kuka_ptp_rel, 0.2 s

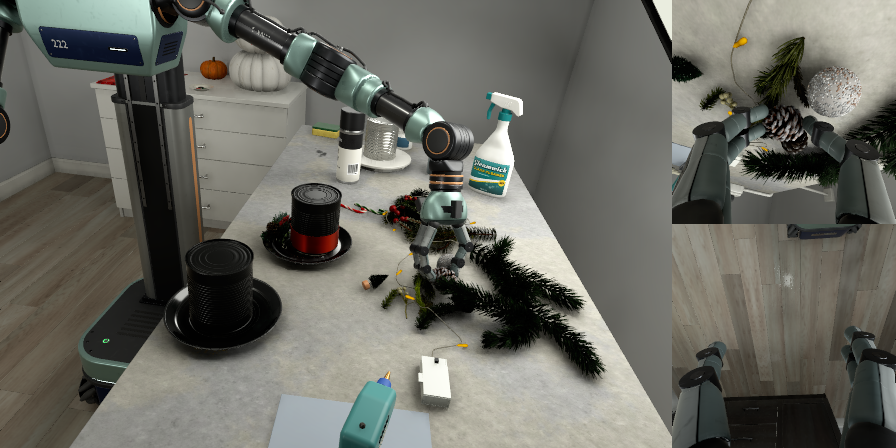R joints 25 0 82 0 -107 -90, 544 -237 -7, 0 0 -100, 0 100 0, 126, tips 0 -75 146, 12 74 147, -12 74 147. L joints 12 67 37 80 -62 -114, 398 805 43, 36 9 -93, -47 88 -10, 39, tips 0 29 146, 12 -25 147, -12 -28 146. Torso joints 692. Camera 1108 673 505, -87 -9 -48, -13 99 7

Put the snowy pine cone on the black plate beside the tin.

R: PTP_REL {A1 0.02, A2 0.03, A3 -0.05, A4 0.04, A5 0.03, A6 0.00}
L: PTP_REL {A1 -3.06, A2 2.14, A3 2.78, A4 2.66, A5 -0.04, A6 1.92}
L: GRIP(24.0)
L: SET_thumb({thumb_x 0.0, thumb_y 2.6, thumb_z 0.7})
L: SET_index({index_x 0.0, index_y -3.1, index_z 0.5})
L: SET_middle({middle_x 0.0, middle_y -2.2, middle_z 0.8})
